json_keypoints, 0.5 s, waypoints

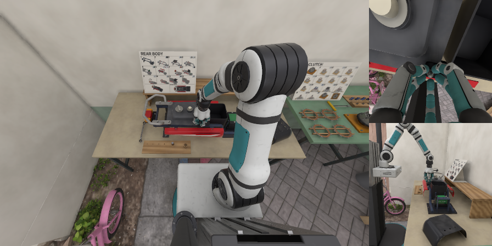R 482 78 193, 0 0 -100, -65 -76 0, 22, tips 0 -19 147, 17 -6 147, 11 15 146, -11 15 146, -18 -6 146. Base. Head 0 57. Camera 12 187 906, 54 0 -84, 0 -100 0
{"arm": {"points": [482.9, 78.3, 313.5, 495.8, 94.0, 193.4, 468.9, 62.1, 193.6], "thumb": [0.0, -19.1, 146.7], "index": [17.3, -6.1, 146.6], "middle": [11.1, 15.0, 146.3], "ring": [-11.0, 15.3, 146.5], "little": [-17.5, -6.2, 146.3]}, "base": [0.0, 0.0, 0.000], "head": [0.001, 0.996]}

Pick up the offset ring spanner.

{"arm": {"points": [482.9, 78.3, 324.1, 496.0, 94.2, 204.0, 468.8, 62.0, 204.2], "thumb": [0.0, -19.2, 146.6], "index": [17.3, -6.0, 146.6], "middle": [10.9, 14.8, 146.3], "ring": [-11.2, 15.5, 146.5], "little": [-17.4, -6.9, 146.8]}, "base": [-0.2, -0.2, 0.000]}
